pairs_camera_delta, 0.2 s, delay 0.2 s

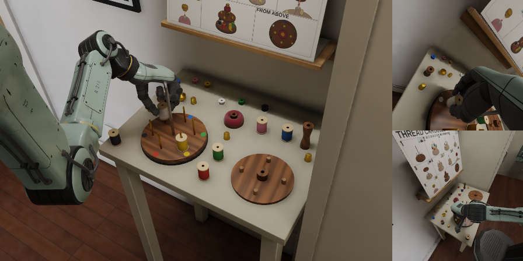R -94 -66 1105, 16 79 59, 82 -44 36, 22, tips 20 35 148, 30 76 150, 8 77 150, -13 51 68. Camera 800, -8 -71 -70

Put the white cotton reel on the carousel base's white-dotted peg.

position x=+2 y=+15 z=+14 rotation rx=+0.2 ry=+0.0 rz=+0.0 grip=-15 thumb thumb_x=+1 thumb_y=+10 thumb_z=-3 index index_x=-1 index_y=-3 index_z=-1 middle middle_x=+0 middle_y=-5 middle_z=-2 ring ring_x=+0 ring_y=+0 ring_z=+0
